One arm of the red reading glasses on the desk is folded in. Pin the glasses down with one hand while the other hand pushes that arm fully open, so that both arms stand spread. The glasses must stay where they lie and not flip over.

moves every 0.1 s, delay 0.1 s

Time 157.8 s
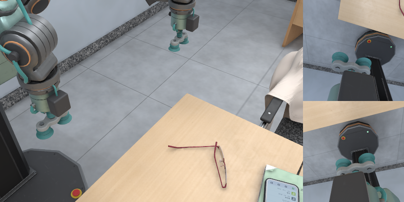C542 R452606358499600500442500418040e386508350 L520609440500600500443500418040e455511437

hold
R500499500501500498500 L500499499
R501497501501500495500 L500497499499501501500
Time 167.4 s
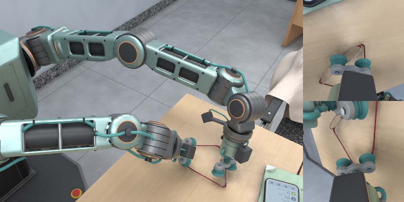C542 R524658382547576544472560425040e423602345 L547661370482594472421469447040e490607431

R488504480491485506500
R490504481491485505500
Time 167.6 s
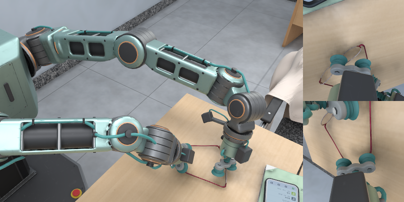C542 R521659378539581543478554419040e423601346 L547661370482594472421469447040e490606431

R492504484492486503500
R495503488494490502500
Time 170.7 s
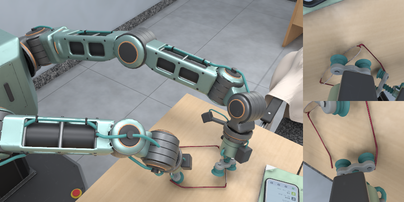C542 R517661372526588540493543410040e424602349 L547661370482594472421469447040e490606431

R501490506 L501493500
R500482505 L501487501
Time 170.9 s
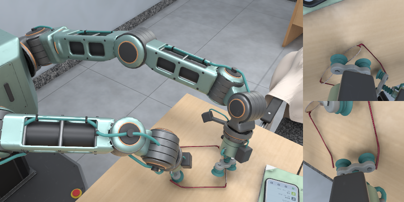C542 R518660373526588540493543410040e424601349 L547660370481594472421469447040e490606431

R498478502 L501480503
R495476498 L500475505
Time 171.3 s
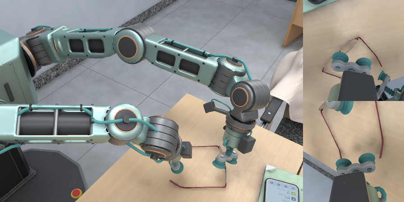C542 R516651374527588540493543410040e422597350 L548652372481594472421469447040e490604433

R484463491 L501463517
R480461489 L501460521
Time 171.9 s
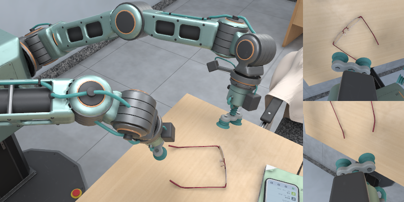C542 R504629367527588540493543410040e410578342 L549629385481594472421469447040e489591441

R487487492 L501487514
R493493495 L501492508
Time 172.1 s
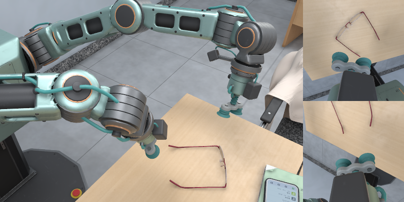C542 R500625365527588540493543410040e406574340 L549625389481594472421469447040e488589444

R497498498 L500497503
hold
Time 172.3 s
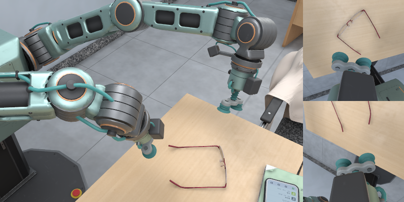C542 R499624364527588540493543410040e404573338 L549624390481594472421469447040e488588445

hold
hold
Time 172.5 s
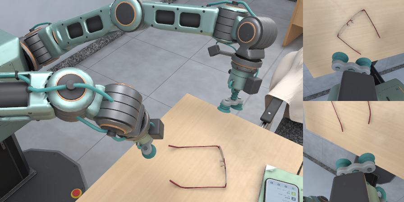C542 R499624364527588540493543410040e404573338 L549624390481594472421469447040e488588446

L500500500
hold
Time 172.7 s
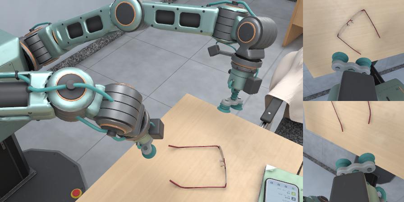C542 R499624364526588540493543410040e404573338 L549624390481594472421469447040e488588446

hold
hold
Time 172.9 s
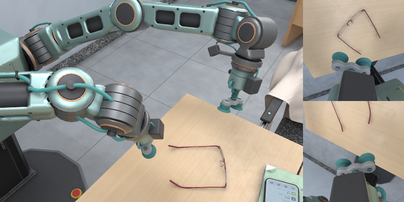C542 R499624364526588540493543410040e404573338 L549624390481594472421469447040e488588446

hold
hold
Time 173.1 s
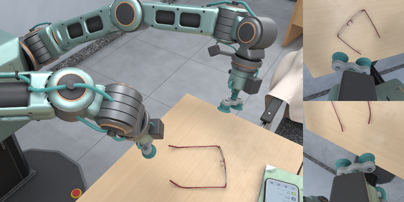C542 R499624364526588540493543410040e404573338 L549624390481594472421469447040e488588446

done
